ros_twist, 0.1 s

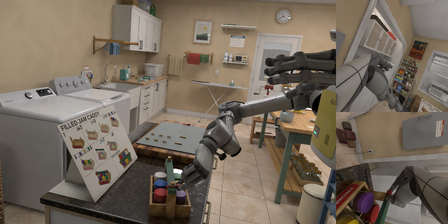R 591 236 1048, 67 22 -70, -30 95 2, 2, tips 16 37 135, 17 64 136, 7 47 71, -11 45 63. L 390 470 1434, 86 -37 -34, -49 -78 -40, 104, tips 9 10 133, 25 -112 135, 6 -113 135, -11 -113 131. Base. Camera 498 975 1465, 20 -95 -23, -97 -23 9

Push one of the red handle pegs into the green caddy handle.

right_twist: {linear: {x: 0.000, y: 0.000, z: 0.000}, angular: {x: 0.00, y: 0.00, z: 0.00}}
right_gripper: {position: 0.003}
right_thumb: {thumb_x: 0.000, thumb_y: 0.000, thumb_z: 0.000}
right_index: {index_x: 0.000, index_y: 0.000, index_z: 0.000}
right_middle: {middle_x: 0.000, middle_y: 0.000, middle_z: 0.000}
right_ring: {ring_x: 0.000, ring_y: 0.000, ring_z: 0.000}
left_twist: {linear: {x: 0.000, y: 0.000, z: 0.000}, angular: {x: 0.00, y: 0.00, z: 0.00}}
left_gripper: {position: 0.104}
left_thumb: {thumb_x: 0.000, thumb_y: 0.000, thumb_z: 0.000}
left_index: {index_x: 0.000, index_y: 0.000, index_z: 0.000}
left_middle: {middle_x: 0.000, middle_y: 0.000, middle_z: 0.000}
left_ring: {ring_x: 0.000, ring_y: 0.000, ring_z: 0.000}
cmd_vel: {linear: {x: 0.000, y: 0.000}, angular: {z: 0.00}}
